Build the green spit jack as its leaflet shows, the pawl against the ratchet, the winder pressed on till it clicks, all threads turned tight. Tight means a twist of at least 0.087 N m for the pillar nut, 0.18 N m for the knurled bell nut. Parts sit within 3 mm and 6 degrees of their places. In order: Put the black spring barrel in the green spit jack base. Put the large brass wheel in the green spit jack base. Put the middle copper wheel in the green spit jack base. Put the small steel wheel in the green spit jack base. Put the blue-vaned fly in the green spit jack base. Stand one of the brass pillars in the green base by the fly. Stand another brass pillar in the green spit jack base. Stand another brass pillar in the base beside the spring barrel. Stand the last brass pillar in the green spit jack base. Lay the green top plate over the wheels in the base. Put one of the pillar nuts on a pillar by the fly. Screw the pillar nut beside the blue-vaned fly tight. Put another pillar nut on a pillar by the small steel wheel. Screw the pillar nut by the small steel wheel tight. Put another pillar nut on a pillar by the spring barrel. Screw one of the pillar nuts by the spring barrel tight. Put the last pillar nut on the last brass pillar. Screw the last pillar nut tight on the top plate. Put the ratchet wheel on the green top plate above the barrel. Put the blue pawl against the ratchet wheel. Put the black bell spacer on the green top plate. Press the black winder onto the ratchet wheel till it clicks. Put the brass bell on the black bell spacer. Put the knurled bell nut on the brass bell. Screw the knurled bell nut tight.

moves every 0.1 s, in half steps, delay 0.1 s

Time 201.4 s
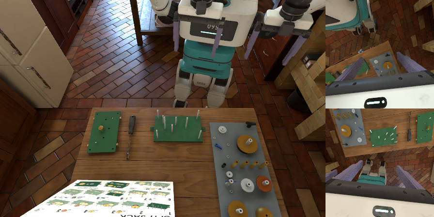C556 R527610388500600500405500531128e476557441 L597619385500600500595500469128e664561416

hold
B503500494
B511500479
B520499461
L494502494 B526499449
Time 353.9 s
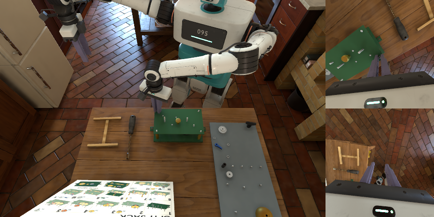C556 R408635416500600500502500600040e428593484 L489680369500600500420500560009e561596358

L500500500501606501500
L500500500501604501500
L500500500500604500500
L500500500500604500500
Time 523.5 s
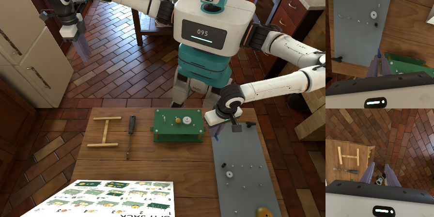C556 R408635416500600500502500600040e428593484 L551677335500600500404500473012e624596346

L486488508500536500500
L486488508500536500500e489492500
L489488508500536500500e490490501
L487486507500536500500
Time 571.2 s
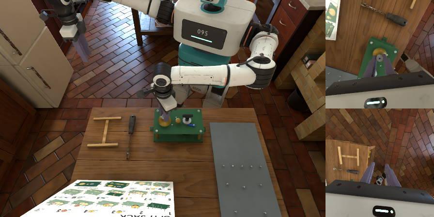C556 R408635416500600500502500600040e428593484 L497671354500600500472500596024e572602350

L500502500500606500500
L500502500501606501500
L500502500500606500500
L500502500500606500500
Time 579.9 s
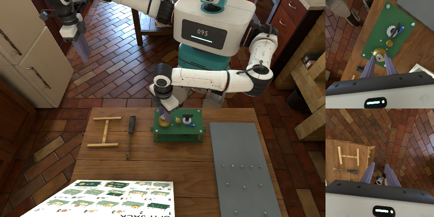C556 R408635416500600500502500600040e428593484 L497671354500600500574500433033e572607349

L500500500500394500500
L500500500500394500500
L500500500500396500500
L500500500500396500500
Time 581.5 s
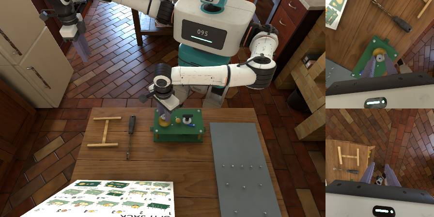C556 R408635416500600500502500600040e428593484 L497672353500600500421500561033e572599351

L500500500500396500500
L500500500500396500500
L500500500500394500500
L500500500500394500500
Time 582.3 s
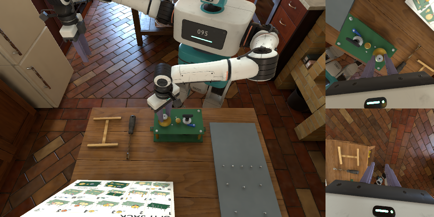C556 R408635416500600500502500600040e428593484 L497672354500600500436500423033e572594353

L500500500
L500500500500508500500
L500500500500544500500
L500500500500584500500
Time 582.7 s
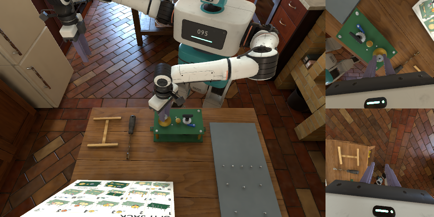C556 R408635416500600500502500600040e428593484 L497672354500600500434499425024e572594352

L500500500500602500500
L500500500500604500500
L500500500500604500500
L500500500500606500500
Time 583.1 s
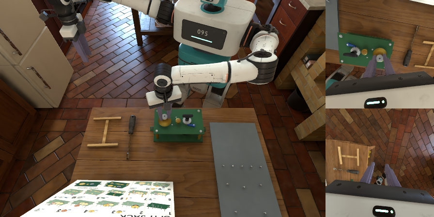C556 R408635416500600500502500600040e428593484 L497672354500600500400500492024e572598351

L500500500500606500500
L500500500500604500500
L500500500500604500500e497504500
L500500500500606500500
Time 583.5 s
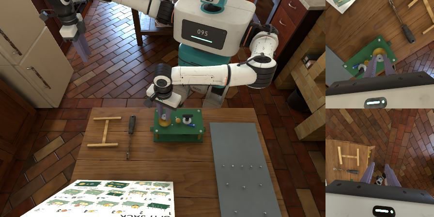C556 R408635416500600500502500600040e428593484 L497672354500600500425500566024e572600350

L500500500500606500500
L500500500499606501500
L500500500499604501500
L500500500500604500500
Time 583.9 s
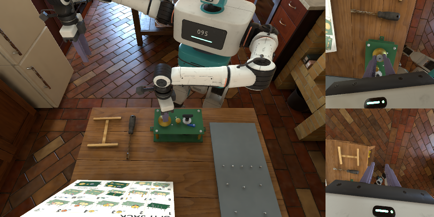C556 R408635416500600500502500600040e428593484 L497672354500600500496500600024e573603350

L500500500500606500500
L500500500500606500500
L500500500500604500500
L500500500500604500500
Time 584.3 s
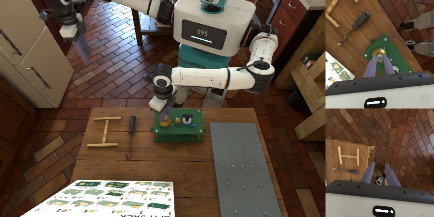C556 R408635416500600500502500600040e428593484 L497672354500600500569500572024e572605349

L500500500500606500500
L500500500500606500500
L500500500500604500500
L500500500500604500500
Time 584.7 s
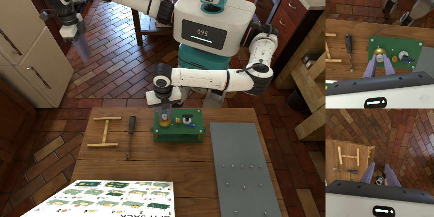C556 R408635416500600500502500600040e428593484 L497672354500600500600500500024e572607349

L500500500500606500500
L500500500500606500500e500500500
L500500500500606500500
L500500500500598500510
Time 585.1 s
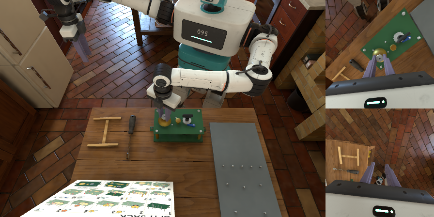C556 R408635416500600500502500600040e428593484 L497672354500600500569500428024e572608349

L500500500500560500509
L500500500500520500500
hold
hold
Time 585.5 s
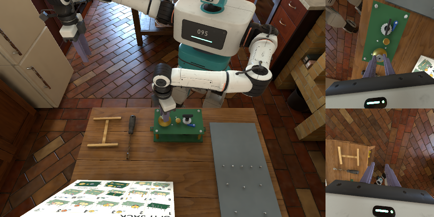C556 R408635416500600500502500600040e428593484 L497672354500600500538500408032e572608349

hold
hold
hold
L500500500500456500500
L500500500500412500500
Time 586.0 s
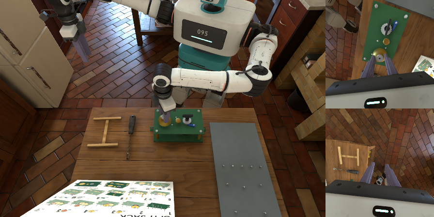C556 R408635416500600500502500600040e428593484 L497672354500600500551500414033e572608349

L500500500500396500500
L500500500500394500500
L500500500500396500500
L500500500500396500500
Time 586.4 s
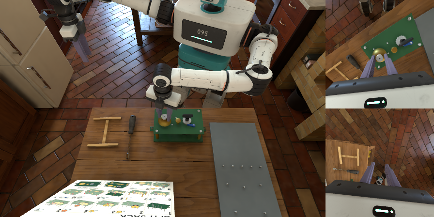C556 R408635416500600500502500600040e428593484 L497672353500600500597500476033e572607349

L500500500500394500500e504486501
L500500500499394501500
L499498501499396501500
L500500500500396500500
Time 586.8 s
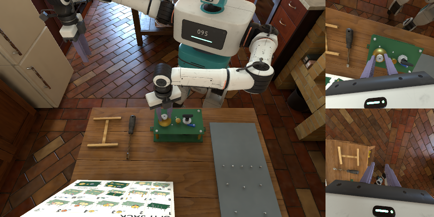C556 R408635416500600500502500600040e428593484 L497672354500600499584500554033e572605350

L500500500501394501500
L500500500501394501500
L500500500500396500500
L500500500500396500500
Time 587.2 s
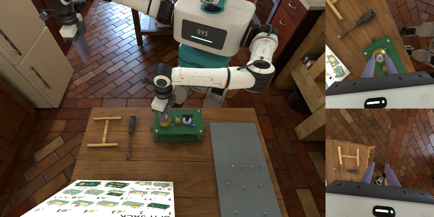C556 R408635416500600500502500600040e428593484 L497672354500600500520500598033e572603350

L500500500500396500500
L500500500500394500500
L500500500500394500500
L500500500500396500500e501482504
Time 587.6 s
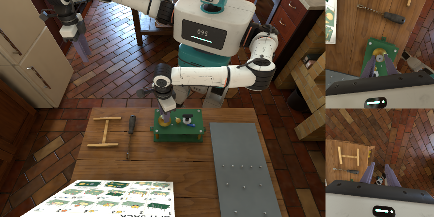C556 R408635416500600500502500600040e428593484 L497672354500600500443500582033e572602350

L500500500500396500500
L500500500500396500500
L500500500500394500500
L500500500500394500500
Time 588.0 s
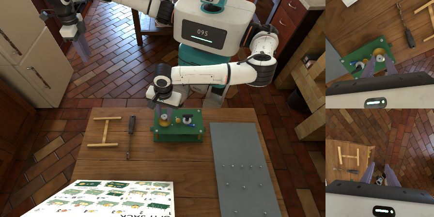C556 R408635416500600500502500600040e428593484 L497672354500600500401500516033e572598351

L500498500500396500500
L500498500500396500500
L500500500500394500500
L500500500500402500483
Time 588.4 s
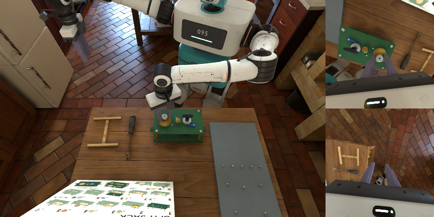C556 R408635416500600500502500600040e428593484 L497672354500600500420500440033e572595352

L500500500500440500500
hold
hold
L500500500500508500500
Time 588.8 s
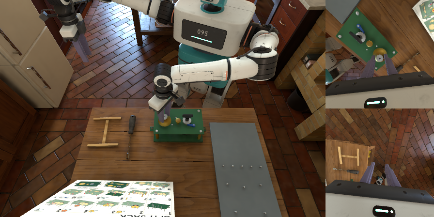C556 R408635416500600500502500600040e428593484 L497672354500600500439499421025e572594353

L500500500500544500500
L500500500500584500500
L500500500500602500500
L500500500500604500500
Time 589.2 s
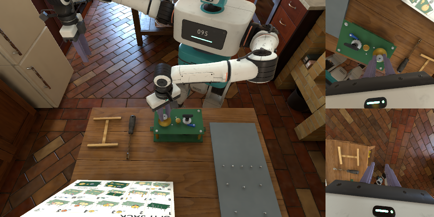C556 R408635416500600500502500600040e428593484 L497672354500600500407500463024e572597352

L500500500500604500500
L500500500500606500500
L500500500500606500500
L500500500500604500500e499506499
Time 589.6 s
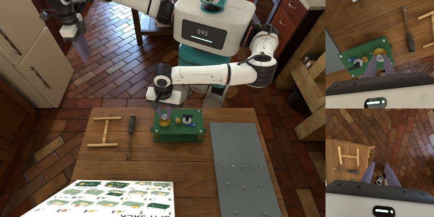C556 R408635416500600500502500600040e428593484 L497672354500600500405500532024e572599351

L500500500500604500500
L500500500500606500500
L500500500500606500500
L500500500500606500500
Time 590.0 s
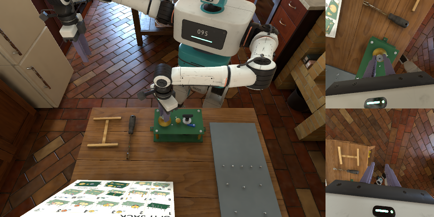C556 R408635416500600500502500600040e428593484 L497672354500600500467500594024e572602350

L500500500500604500500
L500500500500604500500
L500500500500606500500
L500500500500606500500
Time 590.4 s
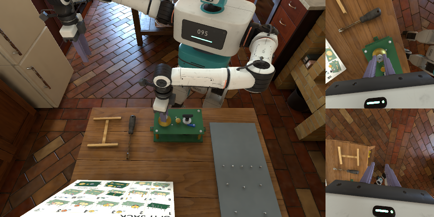C556 R408635416500600500502500600040e428593484 L497672354500600500535500593024e572604350

L500500500500604500500
L500500500500604500500
L500500500500606500500
L500500500500606500500
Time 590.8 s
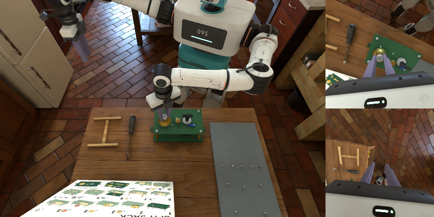C556 R408635416500600500502500600040e428593484 L497672354500600500596500530024e572607349

L500500500500606500500
L500500500500606500500e500502500
L500500500500604500500
L500500500500604500500
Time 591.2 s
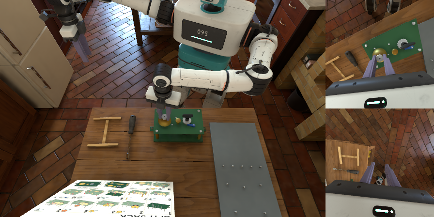C556 R408636416500600500502500600040e428593484 L497672354500600500588500452024e572608349

L500500500500606500500
L500502500500598500510
L500500500500560500509
L500500500500520500500
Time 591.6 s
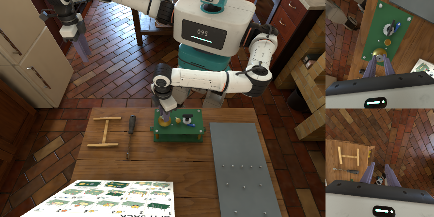C556 R408635416500600500502500600040e428593484 L497672354500600500539500408024e572609349

hold
hold
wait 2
L500500500500456500500
L500500500500412500500
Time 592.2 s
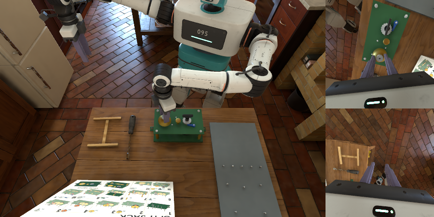C556 R408635416500600500502500600040e428593484 L497672354500600500550500414033e572609349

L500500500500396500500
L500500500501394501500e503488500
L500500500501394501500
L501500501500396500500
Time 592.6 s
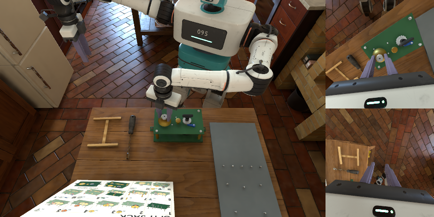C556 R408635416500600500502500600040e428593484 L497672354500600500597500476033e572607349

L500500500500396500500
L500500500500396500500
L500500500500394500500
L500500500500394500500
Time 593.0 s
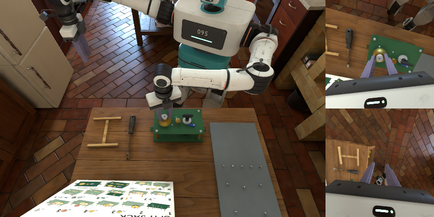C556 R408635416500600500502500600040e428593484 L497672354500600500584500554033e572605349

L500500500500396500500
L500500500500396500500
L500498500500394500500
L500500500500394500500
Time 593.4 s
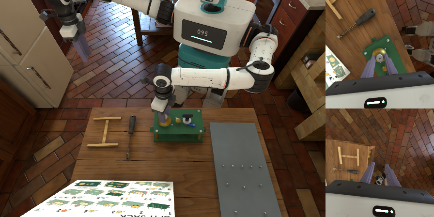C556 R408635416500600500502500600040e428593484 L497672354500600500520500598033e572604350

L500500500500396500500e503484503
L500500500500396500500
L500500500500396500500
L499500501499396501500
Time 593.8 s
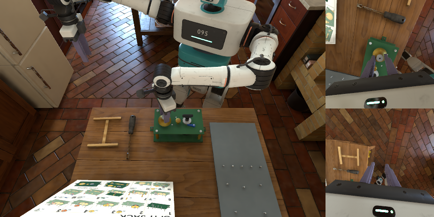C556 R408635416500600500502500600040e428593484 L497672354500600500443500582033e572601350

L500500500500394500500
L500500500500394500500
L500500500500396500500
L500500500500396500500
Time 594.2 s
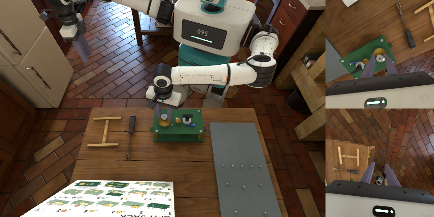C556 R408635416500600500502500600040e428593484 L497672354500600500401500516033e572599351

L500500500500394500500
L500500500500394500500
L500500500500396500500
L500500500500404500483e497480508
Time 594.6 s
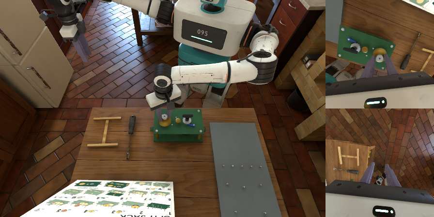C556 R408635416500600500502500600040e428593484 L497672354500600500420500440033e572596352

L500498500500440500500
hold
L500500500500496500500
L500500500500506500500
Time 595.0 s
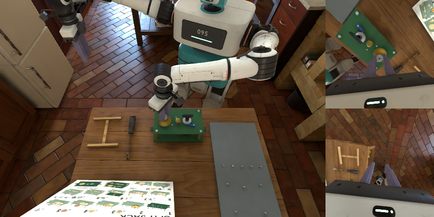C556 R408635416500600500502500600040e428593484 L497672354500600500439499421023e572594353

L500500500500546500500
L500500500500586500500
L500500500500602500500
L500500500500604500500
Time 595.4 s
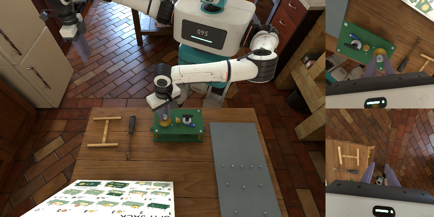C556 R408635416500600500502500600040e428593484 L497672354500600500407500463023e572597352

L500500500500604500500
L500500500500606500500
L500500500500606500500
L500500500500606500500
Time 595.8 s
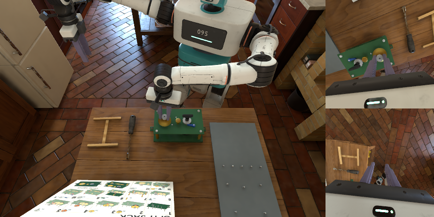C556 R408635416500600500502500600040e428593484 L497672354500600500409500542023e572600351

L500500500500604500500
L500502500500604500500
L500502500500606500500
L500502500500606500500
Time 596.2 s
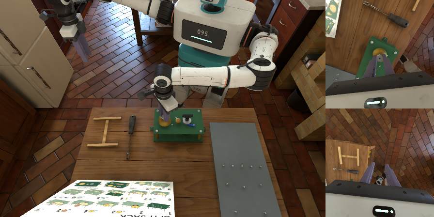C556 R408635416500600500502500600040e428593484 L497672354500600500467500594023e572603350

L500502500500604500500
L500502500500604500500
L500502500500606500500
L500502500500606500500e500500500
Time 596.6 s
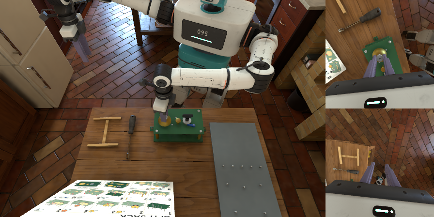C556 R408635416500600500502500600040e428593484 L497672354500600500536500593023e572605349

L500502500500606500500
L500502500500606500500
L500502500500604500500
L500502500500604500500
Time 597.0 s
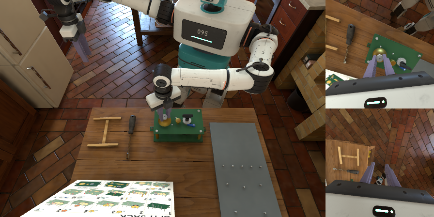C556 R408635416500600500502500600040e428593484 L497672354500600500596500529023e572606349

L500502500500606500500
L500502500500606500500
L500502500500604500500
L500502500500604500500
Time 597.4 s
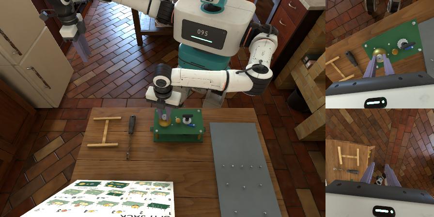C556 R408635416500600500502500600040e428593484 L497672354500600500587500451023e572608349

L500502500500606500500
L500502500500598500510
L500502500500560500500
L500502500500522500500
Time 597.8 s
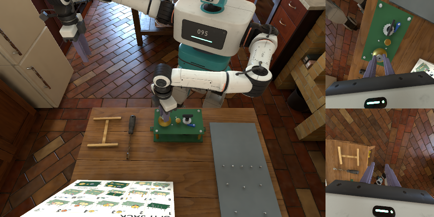C556 R408635416500600500502500600040e428593484 L497672354500600500539500408023e572609349

hold
hold
hold
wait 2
L500498500500460500500
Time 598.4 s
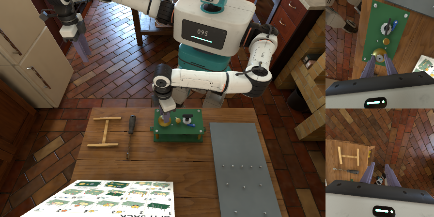C556 R408635416500600500502500600040e428593484 L497672354500600500537500407033e572609349

L500498500500422500500
L500498500500410500500
L500500500500410500500
L500500500501410501500e503490500
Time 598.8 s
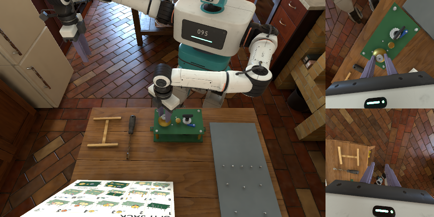C556 R408635416500600500502500600040e428593484 L497672354500600500581500441033e572608349

L500500500501408501500
L501500501500408500500
L500500500500410500500
L500500500500410500500
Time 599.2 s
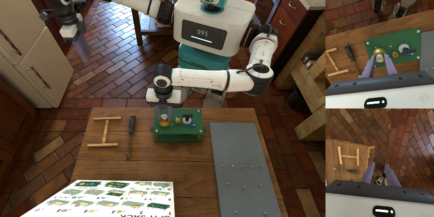C556 R408635416500600500502500600040e428593484 L497672354500600500600500507033e572606349

L500500500500408500500
L500500500500410500500
L500500500500416500484
L500500500500448500500
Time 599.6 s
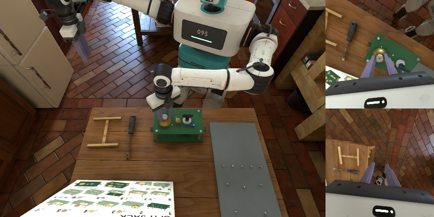C556 R408635416500600500502500600040e428593484 L497672354500600500573500569033e572605349

hold
L500500500500498500500
L500500500500506500500
L500500500500536500492
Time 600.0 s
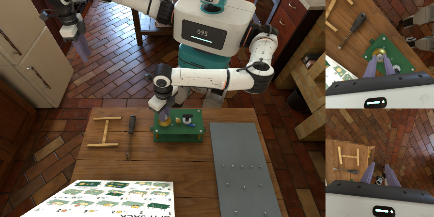C556 R408635416500600500502500600040e428593484 L497672354500600500562500579024e572605349

L500500500500570500500
L500500500500584500500
L500500500500586500500
L500500500500586500500
